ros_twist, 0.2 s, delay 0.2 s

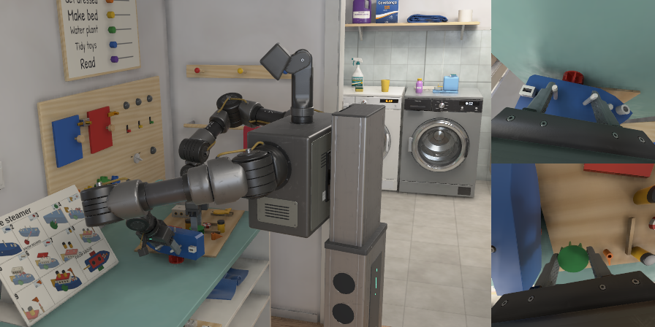R 483 -89 78, 0 0 -100, 36 -93 0, 51. L 500 59 61, -1 -63 -77, 100 0 -1, 67. Base. Camera -526 1385 792, 46 -85 -26, -88 -48 -2

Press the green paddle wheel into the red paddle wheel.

right_twist: {linear: {x: 0.023, y: 0.135, z: 0.142}, angular: {x: 0.01, y: 0.00, z: 1.00}}
right_gripper: {position: 0.041}
left_twist: {linear: {x: 0.000, y: 0.000, z: 0.000}, angular: {x: 0.00, y: 0.00, z: 0.00}}
left_gripper: {position: 0.058}
cmd_vel: {linear: {x: 0.000, y: 0.000}, angular: {z: 0.00}}
